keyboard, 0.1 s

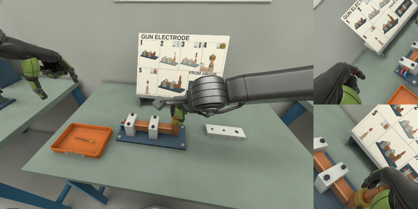R 78 342 300, 1 100 0, -16 0 99, 37, tips 16 23 124, 23 74 125, 6 74 124, -10 40 65, -22 39 59. L -285 188 296, 0 100 0, -44 0 -90, 54, tips 15 1 124, 15 -94 126, 6 -43 74, -10 -41 66, -22 -39 59. Base. Head 9 41. Camera 1310, 0 66 75, 100 0 0

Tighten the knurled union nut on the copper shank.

R> q4 x19 thumb 1 9 -4 index 0 -5 -2 middle 0 -4 -2 ring 0 0 -2 little 1 0 -2 L> x1
